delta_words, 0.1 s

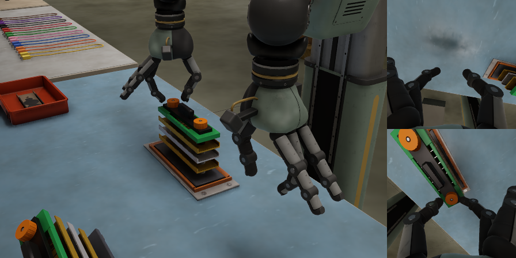R -49 342 857, 0 100 -1, -100 0 -3, 33, tips 0 -26 145, 23 102 130, 0 24 147, -23 102 129. L 103 340 529, 0 100 0, -64 0 77, 44, tips 0 32 145, 23 -103 129, 0 -30 147, -23 -101 131. Base. Camera 488, -1 45 90, 100 1 0

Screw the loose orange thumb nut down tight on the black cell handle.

R left 1 down 5 away 1 ccw 27 close 1t500500500i500501499m500499500r500500500 L right 0 open 1t500500500i500500500m500500500r500498498 B500500500
